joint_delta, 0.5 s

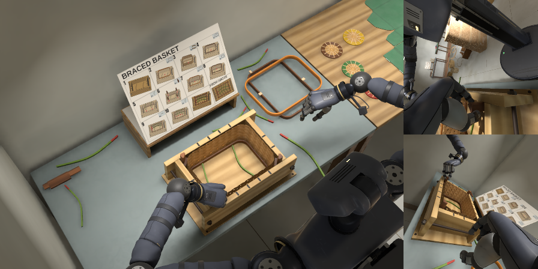R joints 95 90 -104 110 137 -48 -67, 439 -315 961, 13 28 -95, 40 86 31, 23, tips 16 20 125, 15 72 126, 7 43 74, -10 40 66, -21 39 60. L joints 93 60 -107 117 127 -53 -111, 402 134 916, 32 -35 -88, 77 64 2, 8, tips 18 -30 124, 15 -62 125, 7 -45 62, -10 -43 56, -21 -38 54. Torso joints 665. Base. Camera -93 554 2410, 42 -30 -86, -59 -81 0

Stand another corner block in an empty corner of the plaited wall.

R500500500500500500500501t500500500i500499500m500500500r500500500l500500499 L498500500498499500498504t500504500i500496500m500500500r500500500l501500500 B500500500
